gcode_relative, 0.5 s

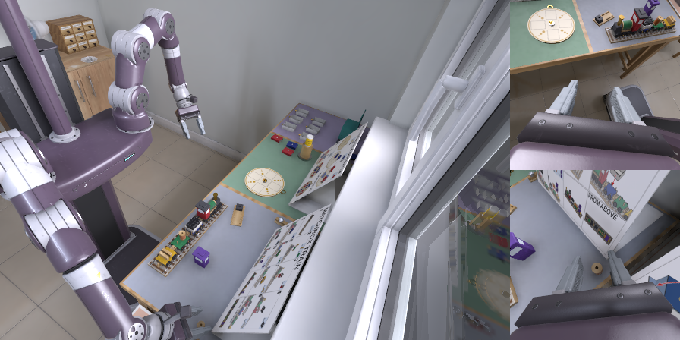R 630 -167 61, 37 62 -69, 86 -51 0, 47. L 154 410 154, 62 -29 -73, -43 -90 -1, 62. Base. Camera 826 -364 891, -31 67 -68, 86 49 9

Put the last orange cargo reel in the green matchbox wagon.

T1 G91 G1 X-1.0 Y0.3 Z-23.1 A0.0 B0.0 C0.0 S36.4
